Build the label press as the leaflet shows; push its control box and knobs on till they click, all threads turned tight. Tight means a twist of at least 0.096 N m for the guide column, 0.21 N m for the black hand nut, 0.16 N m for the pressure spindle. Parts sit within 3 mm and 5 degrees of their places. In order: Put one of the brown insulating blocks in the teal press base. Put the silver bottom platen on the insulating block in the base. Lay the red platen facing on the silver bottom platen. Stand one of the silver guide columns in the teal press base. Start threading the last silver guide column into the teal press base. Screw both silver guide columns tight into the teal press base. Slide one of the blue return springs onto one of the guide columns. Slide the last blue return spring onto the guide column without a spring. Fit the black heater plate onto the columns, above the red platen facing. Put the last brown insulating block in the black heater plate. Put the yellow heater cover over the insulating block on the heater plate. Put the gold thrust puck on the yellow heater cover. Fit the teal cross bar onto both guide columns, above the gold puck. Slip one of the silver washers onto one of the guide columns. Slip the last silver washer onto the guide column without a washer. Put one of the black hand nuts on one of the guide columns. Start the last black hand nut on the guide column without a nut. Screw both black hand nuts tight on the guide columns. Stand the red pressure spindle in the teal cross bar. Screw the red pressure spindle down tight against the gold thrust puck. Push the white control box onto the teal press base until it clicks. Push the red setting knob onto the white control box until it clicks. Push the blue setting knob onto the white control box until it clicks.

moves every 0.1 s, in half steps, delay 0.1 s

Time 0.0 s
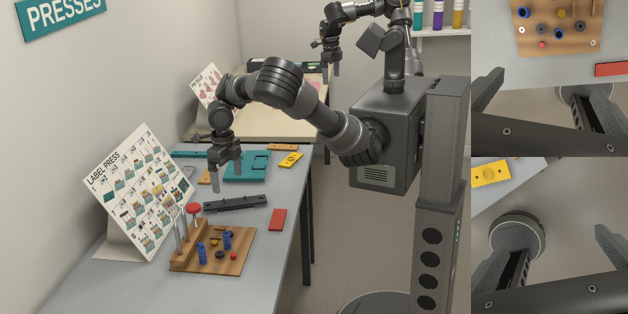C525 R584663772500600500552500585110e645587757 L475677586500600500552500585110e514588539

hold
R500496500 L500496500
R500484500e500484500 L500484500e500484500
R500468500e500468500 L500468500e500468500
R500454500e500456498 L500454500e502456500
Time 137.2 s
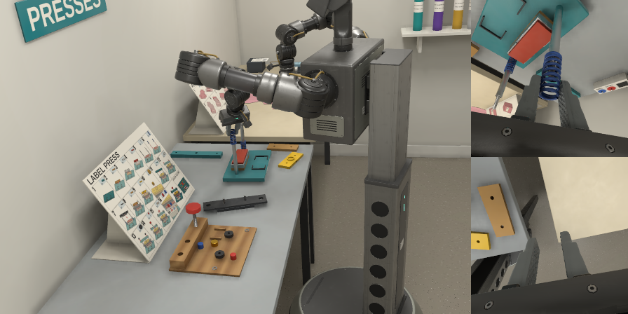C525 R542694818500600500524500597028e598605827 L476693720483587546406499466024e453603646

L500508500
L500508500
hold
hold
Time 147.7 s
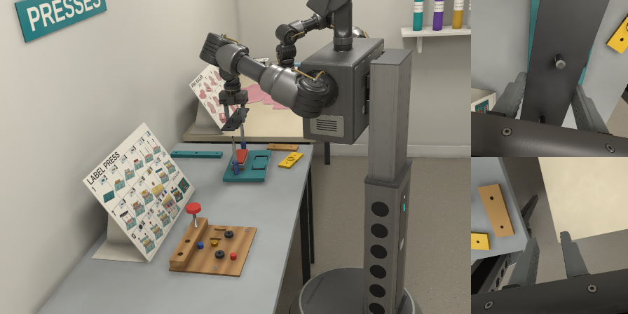C525 R542694818500600500524500597028e598605827 L480688740500600500597500476055e472598680

L498556520
L496560504500498500500
L498548498
L500532496
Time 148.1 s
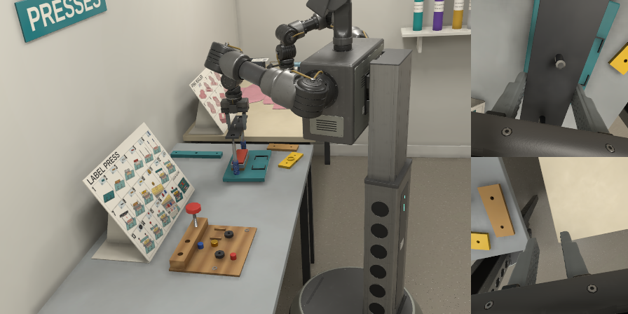C525 R541694818500600500524500597028e598605827 L480700744500600500599500483055e475607686

L502516496
hold
hold
hold
hold
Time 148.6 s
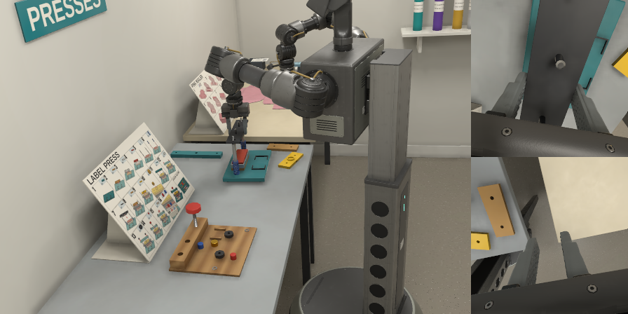C525 R541694818500600500524500597028e598605827 L481703744500600500598500483055e475611687

hold
L500494498
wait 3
L502498500
L502502498
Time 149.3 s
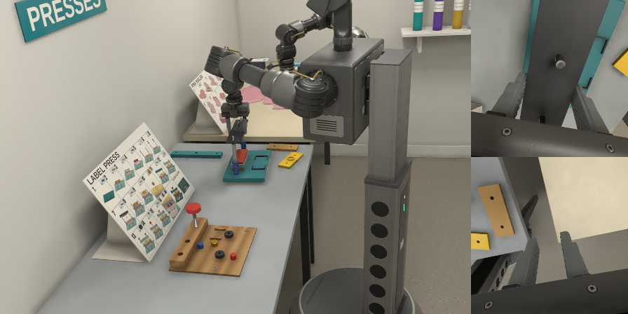C525 R541694818500600500524500597028e598605827 L480703744500600500598500483055e474611687

L502504498
L500506498
L500506500
L500506500
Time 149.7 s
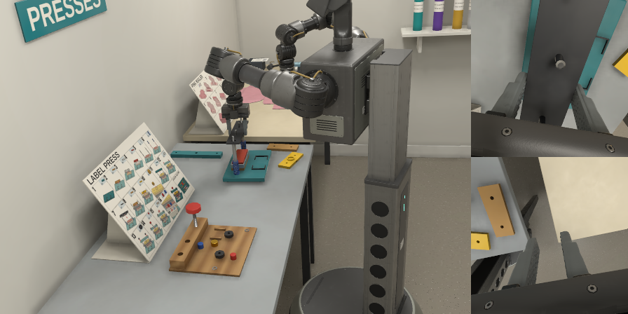C525 R541694818500600500524500597028e598605827 L481705744500600500598500483055e474612687

L502504500
L502506500
L502506500
L502506500
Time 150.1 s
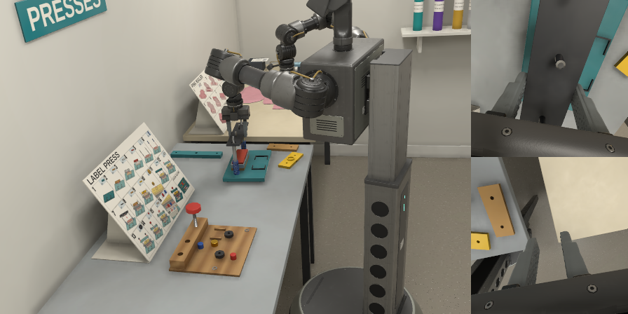C525 R541694818500600500524500597028e598605827 L481706744500600500598500483055e474613687

L500504500
hold
hold
hold
